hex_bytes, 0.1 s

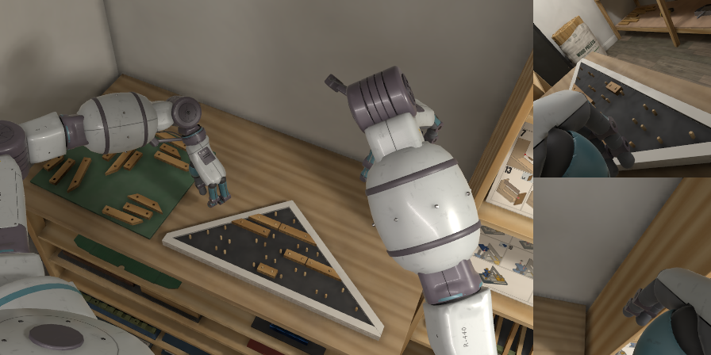R 265 822 728, 0 100 0, 78 0 62, 119, tips 21 -14 152, 30 130 154, 6 130 155. L -116 1302 992, -1 100 1, -70 -2 71, 25, tips 22 -35 154, 34 -81 155, 9 -81 154. Base. Camera 1391, 3 78 63, 100 -3 0

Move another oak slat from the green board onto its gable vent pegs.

8008008008008008000008008008008008008008008008008418BB7FA7FE7F367DC9B800800800800800800800800800800800800
